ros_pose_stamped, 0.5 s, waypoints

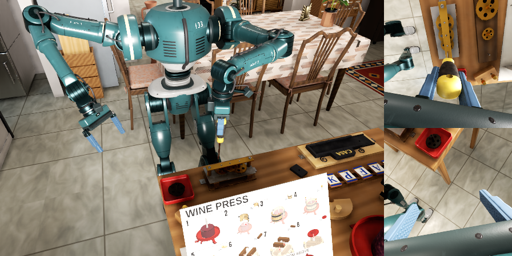R 338 -351 176, 36 37 -86, 71 -71 -1, 110. L 491 23 260, 0 0 -100, 94 -34 0, 33. Base. Camera 1154 -261 816, -76 21 -61, 28 96 -1
right_pose: {position: {x: 0.3384, y: -0.3512, z: 0.1756}, orientation: {x: -0.891, y: -0.367, z: -0.244, w: 0.106}}
right_gripper: {position: 0.1100}
left_pose: {position: {x: 0.4906, y: 0.0231, z: 0.2596}, orientation: {x: 0.819, y: 0.573, z: 0.001, w: 0.003}}
left_gripper: {position: 0.0327}
base: {forward: 0.0000, left: 0.0000, turn_left: 0.000}

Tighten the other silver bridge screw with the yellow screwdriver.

right_pose: {position: {x: 0.3387, y: -0.3512, z: 0.1770}, orientation: {x: -0.890, y: -0.371, z: -0.242, w: 0.105}}
left_pose: {position: {x: 0.4902, y: 0.1299, z: 0.2636}, orientation: {x: 0.722, y: 0.692, z: 0.002, w: 0.002}}
left_gripper: {position: 0.0000}
base: {forward: 0.0002, left: -0.0005, turn_left: -0.001}
